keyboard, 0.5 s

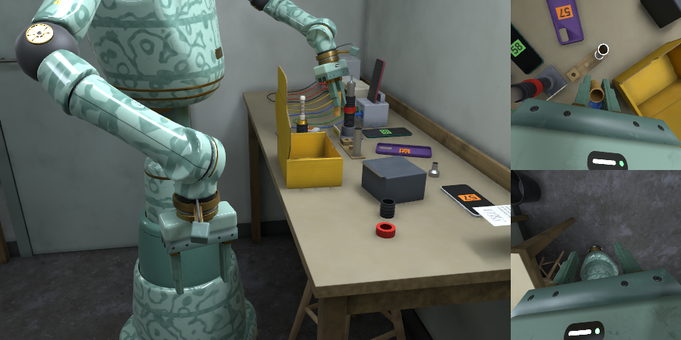R -97 453 621, -1 100 -2, -92 -1 -39, 66. L 246 369 1381, 26 94 -23, -68 0 -73, 20. Base. Camera 1346, -1 39 92, 100 3 0

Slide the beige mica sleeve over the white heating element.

L> a88 r78 w15 e12 x4
